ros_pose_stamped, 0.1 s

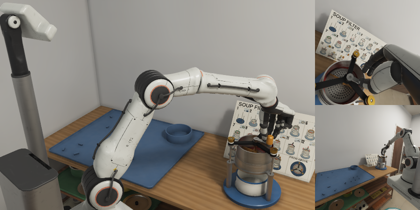R 745 -211 292, 1 2 -100, 100 0 1, 18, tips 29 47 177, 33 87 178, 9 87 178, -14 57 91, -31 57 82. Base. Camera -443 -795 1036, 63 65 -42, 71 -71 -4
pose: {position: {x: 0.7452, y: -0.2110, z: 0.2918}, orientation: {x: -0.706, y: -0.708, z: -0.010, w: 0.005}}
gripper: {position: 0.0184}
thumb: {thumb_x: 0.0288, thumb_y: 0.0473, thumb_z: 0.1767}
index: {index_x: 0.0333, index_y: 0.0867, index_z: 0.1779}
middle: {middle_x: 0.0091, middle_y: 0.0873, middle_z: 0.1780}
ring: {ring_x: -0.0140, ring_y: 0.0574, ring_z: 0.0913}
little: {little_x: -0.0307, little_y: 0.0566, little_z: 0.0822}
base: {forward: 0.0000, left: 0.0000, turn_left: 0.000}

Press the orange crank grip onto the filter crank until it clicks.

pose: {position: {x: 0.7379, y: -0.2177, z: 0.2919}, orientation: {x: -0.704, y: -0.710, z: -0.007, w: 0.004}}
gripper: {position: 0.0209}
thumb: {thumb_x: 0.0158, thumb_y: 0.0453, thumb_z: 0.1767}
index: {index_x: 0.0333, index_y: 0.0869, index_z: 0.1779}
middle: {middle_x: 0.0091, middle_y: 0.0877, middle_z: 0.1775}
ring: {ring_x: -0.0140, ring_y: 0.0575, ring_z: 0.0934}
little: {little_x: -0.0307, little_y: 0.0566, little_z: 0.0835}
